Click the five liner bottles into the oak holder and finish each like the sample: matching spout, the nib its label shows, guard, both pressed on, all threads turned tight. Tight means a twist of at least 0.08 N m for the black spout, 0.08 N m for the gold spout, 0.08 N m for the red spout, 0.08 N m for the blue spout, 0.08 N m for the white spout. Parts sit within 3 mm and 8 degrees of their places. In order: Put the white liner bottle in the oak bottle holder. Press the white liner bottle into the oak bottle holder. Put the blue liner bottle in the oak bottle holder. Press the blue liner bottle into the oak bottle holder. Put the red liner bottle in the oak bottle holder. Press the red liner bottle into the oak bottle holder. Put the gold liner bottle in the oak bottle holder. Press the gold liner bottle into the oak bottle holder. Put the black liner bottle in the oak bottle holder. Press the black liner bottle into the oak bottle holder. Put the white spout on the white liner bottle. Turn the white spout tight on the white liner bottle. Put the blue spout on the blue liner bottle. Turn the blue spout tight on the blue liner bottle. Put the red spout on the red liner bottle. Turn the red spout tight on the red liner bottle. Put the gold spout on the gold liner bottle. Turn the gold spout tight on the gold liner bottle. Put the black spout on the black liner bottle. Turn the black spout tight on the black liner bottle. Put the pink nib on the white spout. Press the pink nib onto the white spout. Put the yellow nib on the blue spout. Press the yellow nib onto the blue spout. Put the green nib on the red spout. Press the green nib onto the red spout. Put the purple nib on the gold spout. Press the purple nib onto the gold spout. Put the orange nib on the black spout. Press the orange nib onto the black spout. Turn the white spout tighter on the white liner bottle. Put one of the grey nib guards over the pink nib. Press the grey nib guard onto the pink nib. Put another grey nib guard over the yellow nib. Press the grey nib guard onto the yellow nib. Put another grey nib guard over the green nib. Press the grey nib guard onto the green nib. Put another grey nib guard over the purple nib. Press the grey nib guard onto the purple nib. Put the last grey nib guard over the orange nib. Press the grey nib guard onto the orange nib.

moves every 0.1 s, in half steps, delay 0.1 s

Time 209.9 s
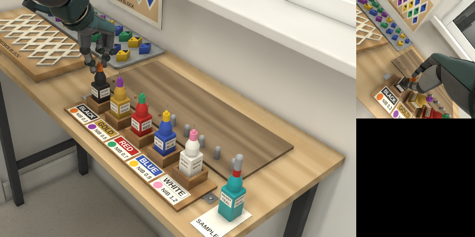C536 R462623469500600500563500578008t514531624i516562626m507545563e424490417

R500484498i500501500m500499505
Rm500499507
Rm500500505
Rt500505500i500495500m499500505
hold
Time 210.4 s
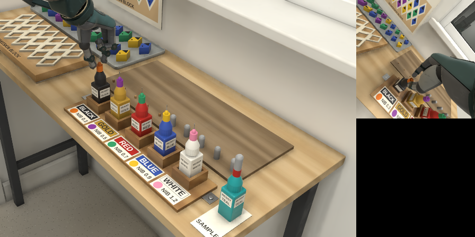C536 R462621469500600500563500578006t515531624i516562626m507543573e424489416

Ri500494500
Rt500504500i500494500m500500501
Rt500504500
Rt500504500i500500499
Rt500501500i500499499
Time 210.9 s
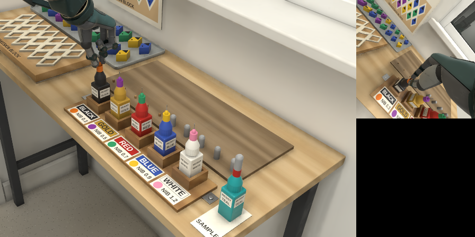C536 R462621469500600500563500578000t515537625i516557626m506543574e424489416

R498508498t500503499i501492498m500500499
R498518498t501507497i502486496m500500497
R498524498t501510496i503484495
R495532493t501511496i502486495m500500497
R495534493m500500497
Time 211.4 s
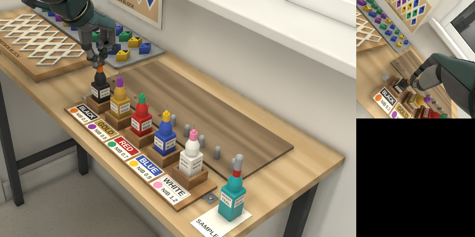C536 R463622470501600501563498578000t515537624i516554626m506544571e424490417

R493536493m500500497
Rm500500497
R495534491t501509498i502490497
R497516493t500503499i500497499m500500501
R498500498t500499500i500501500
R498496498t500496500i500502500
